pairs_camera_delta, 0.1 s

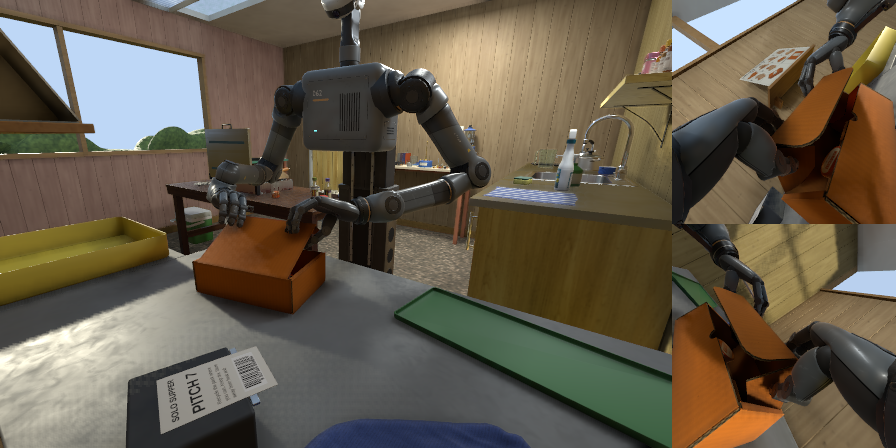R -251 9 744, 14 81 -57, 50 -55 -67, 39, tips 16 20 124, 26 75 125, 6 76 124, -15 70 121. L -81 25 682, -64 71 -28, 69 70 21, 32, tips 17 -22 124, 26 -73 125, 6 -69 124, -14 -65 121. Base. Camera 339, 1 -96 -27

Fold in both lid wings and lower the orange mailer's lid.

R: position x=-5 y=-3 z=-3 rotation rx=+5.1 ry=+2.1 rz=-1.8 grip=-1 thumb thumb_x=+0 thumb_y=+1 thumb_z=+0 index index_x=+0 index_y=-2 index_z=+0 middle middle_x=+0 middle_y=-1 middle_z=+0 ring ring_x=+0 ring_y=+0 ring_z=+0 | L: position x=-1 y=+1 z=-1 rotation rx=-0.1 ry=+0.1 rz=-0.2 grip=-4 thumb thumb_x=+0 thumb_y=-2 thumb_z=-1 index index_x=+0 index_y=+3 index_z=-1 middle middle_x=+0 middle_y=+0 middle_z=+0 ring ring_x=+0 ring_y=+0 ring_z=+0 | base forward=+0 left=+0 turn_left=+0.0
